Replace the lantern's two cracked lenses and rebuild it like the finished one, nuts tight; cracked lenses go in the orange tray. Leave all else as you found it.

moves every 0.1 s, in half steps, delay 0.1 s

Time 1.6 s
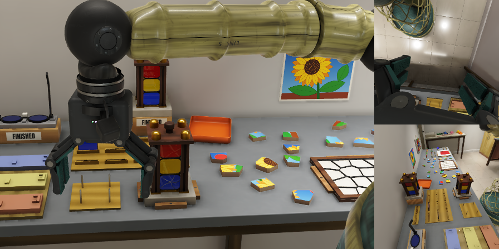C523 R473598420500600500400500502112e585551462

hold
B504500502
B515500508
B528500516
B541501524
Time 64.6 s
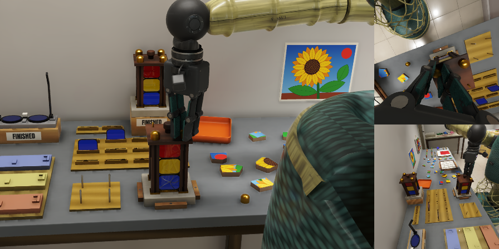C523 R502611506500600500408500539017e619549533

R499500497499396502500
R496500498500394500500
R496500498500394500500e493544514
R499500497500396500500
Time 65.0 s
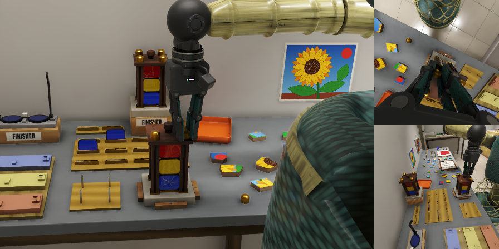C523 R503611506500600500407500462017e618558537

R499500497499396502500
R499500497499396502500
R498500499500402500500e491538509
R498500499500440500500
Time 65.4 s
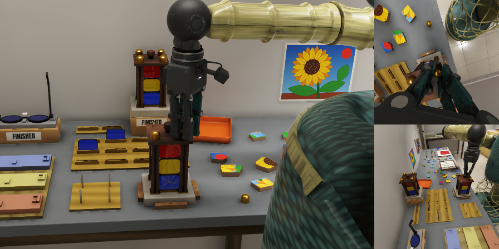C523 R503611506500600500461500408017e617566539

R499500497500478500510
R499500497500496500508
hold
R498500499
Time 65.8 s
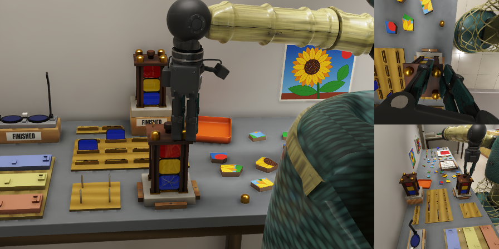C523 R503611506500600500488500401026e617570540

hold
hold
R500500500
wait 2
R500478500500516500500
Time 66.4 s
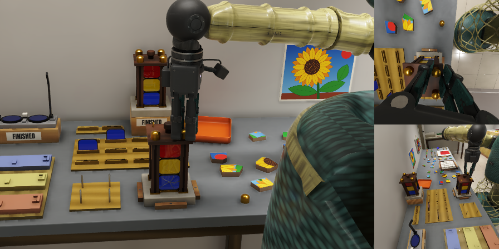C523 R502611506500600500487500401025e616569540

R500462500500536500500
R500470500500562500500
R498490499500584500500
R500500500498594499500e506470492
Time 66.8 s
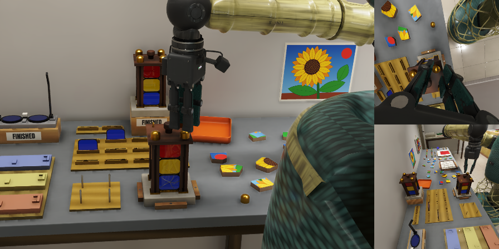C523 R502606506500600500454500411025e617564538

R500498500500596500500
R500500500500598500500
R500498500500596500500
R500500500500594500500
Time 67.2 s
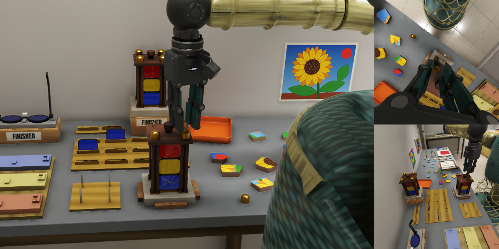C523 R502606506500600500407500464025e618556536

R500500500500596500500
R500498500500596500500e503464484
R500500500500592500500
R500516500500572500500
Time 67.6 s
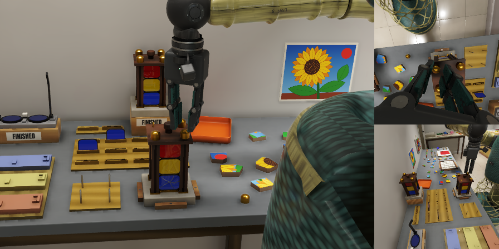C523 R502606506500600500406500535025e619547533

R500526500500546500500
R501526498500524500500
R500516500
hold
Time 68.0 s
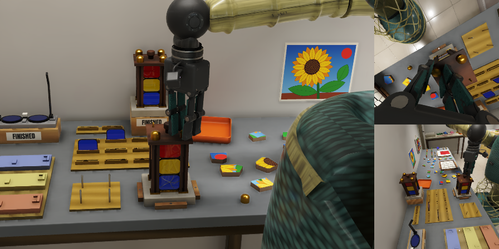C523 R502611506500600500421500562025e619544531

hold
R500500500
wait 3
R503500499500500500483
hold
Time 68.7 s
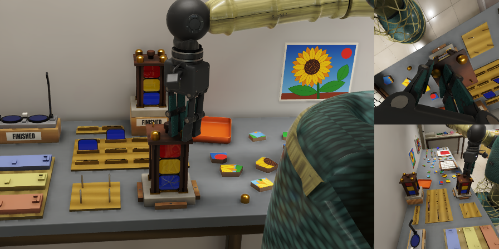C523 R502611506500600500421500561025e619544531

R500500500
hold
R500500500500492500500
R500500500500458500500
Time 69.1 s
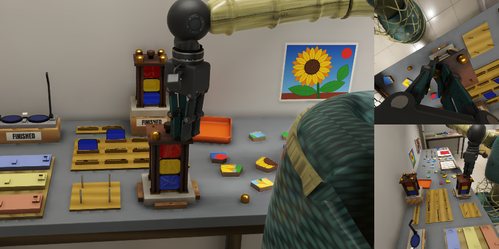C523 R503611506500600500421500561017e620544531

R500500500500422500500
R500500500500406500500
R500500500500402500500
R498500499500402500500
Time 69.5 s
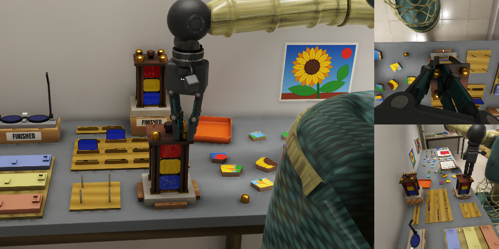C523 R503611506500600500400500508017e619550534

R498500499498402499500
R498500499498404499500e497544516
R498500499499402502500
R498500499499402502500
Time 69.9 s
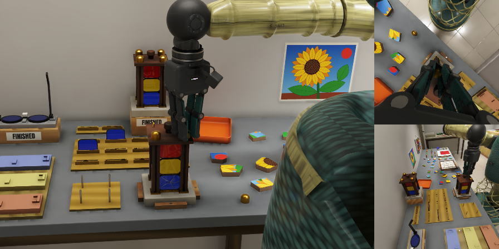C523 R503611506500600500421500439017e618559537

R500500500500402500500
R498500499500402500500
R498500499500408500500e491538509
R500496500500428500500
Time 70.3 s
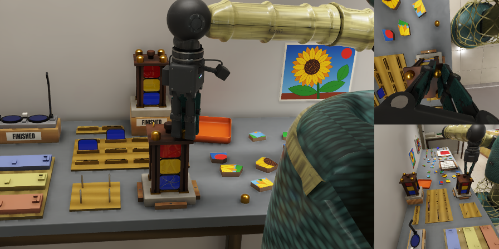C523 R503611506500600500482500402017e617566539

R500494500500452500500
R498494499502476501500
R500498500502492501500
R500498500
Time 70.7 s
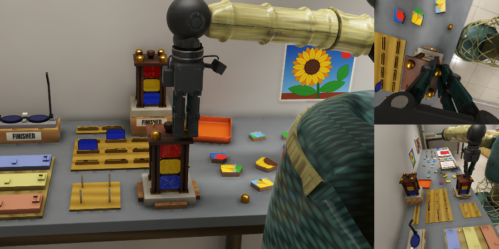C523 R503610506500600500513500401017e616570540

hold
hold
hold
R501476498
R505456498500506500500
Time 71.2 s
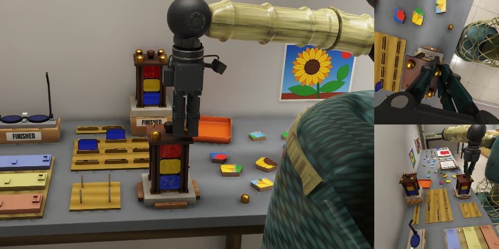C523 R503610507500600500513500401017e617570540

R524460492500528500500
R543480485498554499500
R552496485498576499500
R552508485498592499500e553474493
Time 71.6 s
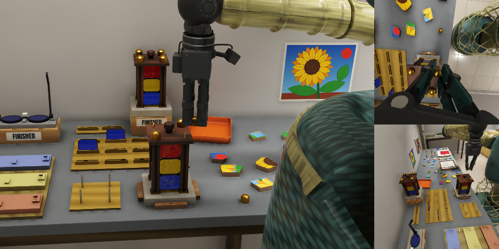C523 R509603504500600500485500401017e621564539

R546520485500598500500e548478493
R540532486500598500500
R534538490498602499500
R529546492498604499500
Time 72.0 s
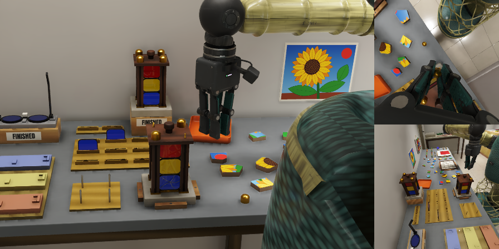C523 R519609501499600500423500437017e632558537

R521550493498604499500
R517552493500602500500e515482492
R513552495501600498500e509488495
R511552496500600500500
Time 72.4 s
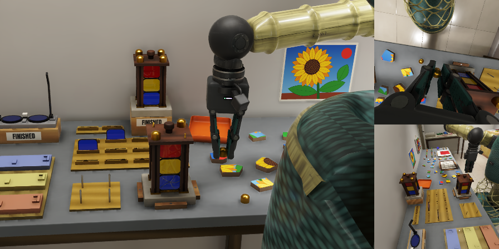C523 R523620500500600500400500509017e638554535

R508552497500600500500
R505552498500600500500
R505552498500598500500
R503556499500596500500e492494498
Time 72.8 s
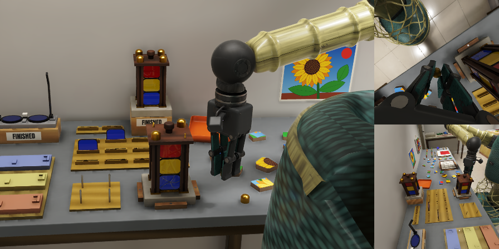C523 R525632499500600500433500575017e637550534

R503558499500588500500e487502503
R501556498500558500500
R501550498500528500500
R501544498500510500500
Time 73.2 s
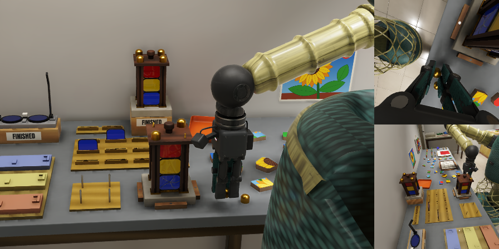C523 R525644499500600500481500598017e635550534

R500534500
R500518500
R500504500
hold
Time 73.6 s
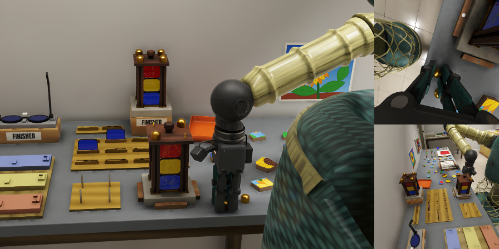C523 R525650499500600500483500599017e633553535

hold
R498500499500500500511
hold
hold
hold
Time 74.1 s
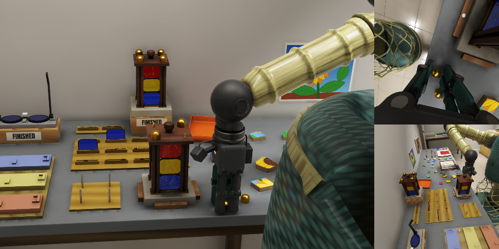C523 R525650499500600500483500599028e633553535

R500496500
R500476500500502500500
R500450500500506500500
R497424501500534500497
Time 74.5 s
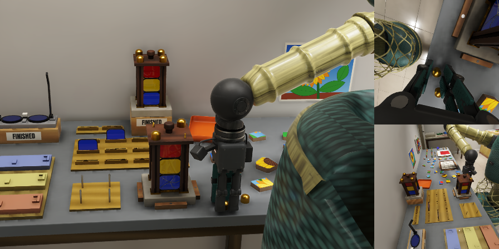C523 R525648499500600500484500599028e633552535

R497410501500566500500
R493410501501586498500
R491416500499598497500e502424459
R486420502498602499500e500424455
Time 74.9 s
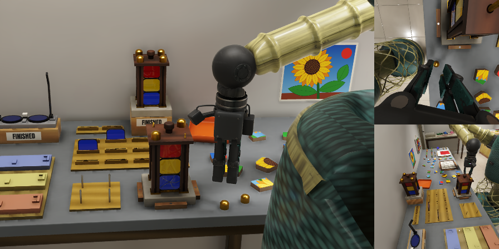C523 R525630499500600500526500597025e636538528

R485420504500604500500e497420447
R478420505501606498500e486416442
R470424503501604498500e477418438
R457430506500604500500e465422436
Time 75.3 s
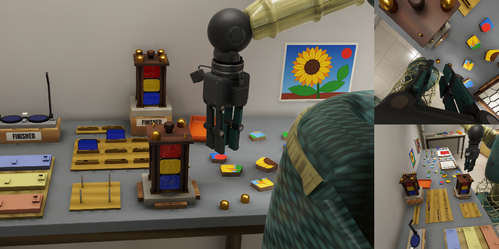C523 R521613500500600500586500550025e635521517

R447438507500604500500e451426436
R436456508501604498500e433434438
R426474510501604498500
R420490509502604501500
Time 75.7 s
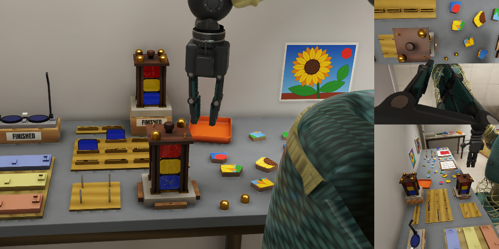C523 R510599501500600500597500474025e624505503

R421500510502600501500
R424514509502586501500
R431528508502566501500
R457534506500538500500
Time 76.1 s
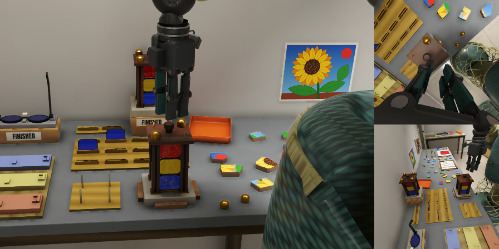C523 R493599503500600500555500416025e603496490

R483534503499514502500
R497524501
hold
hold
